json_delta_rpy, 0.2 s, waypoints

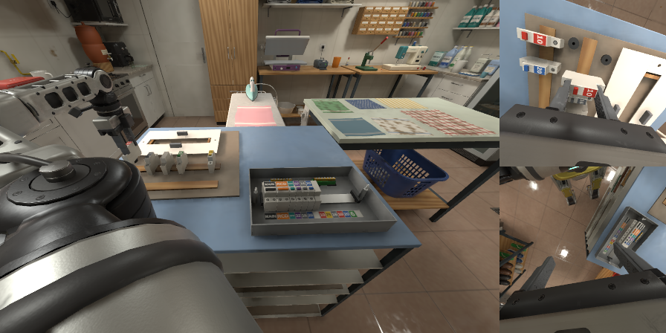R 279 -42 443, 0 0 -100, 0 100 0, 110. L 115 714 114, 0 1 -100, 62 78 0, 43. Base. Head 48 39. Camera 97 64 426, 52 58 -63, 74 -67 0

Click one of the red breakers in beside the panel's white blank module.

{"right": {"position": {"x": -0.2, "y": 0.0, "z": 0.1}}, "left": {"position": {"x": 7.5, "y": -10.4, "z": 38.6}, "rotation": {"roll": -0.1, "pitch": 0.0, "yaw": 0.0}, "grip": 0.31}, "base": {"forward": -0.1, "left": 0.0, "turn_left": 0.0}, "head": {"pan": 0.0, "tilt": -0.1}}
